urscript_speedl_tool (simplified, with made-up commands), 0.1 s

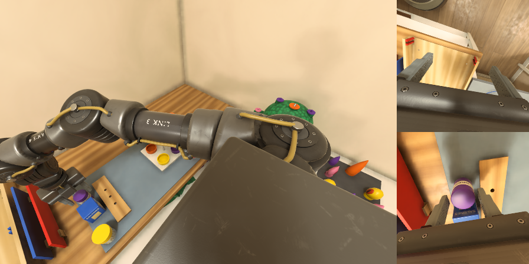R -452 588 209, 0 100 0, 59 0 81, 56. L -508 376 -299, 0 100 0, -58 0 -81, 110. Base. Head -54 48. Camera 1457, 0 74 67, 100 0 0

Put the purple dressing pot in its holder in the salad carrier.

right: speedl(in_tool([0.000, 0.000, 0.000, 0.00, 0.00, 0.00]), a=5)
right: rq_move(169)
left: speedl(in_tool([0.000, 0.000, 0.000, 0.00, 0.00, 0.00]), a=5)
left: rq_move(0)
set_base([0.000, 0.000, 0.00])
set_head([0.00, 0.00])
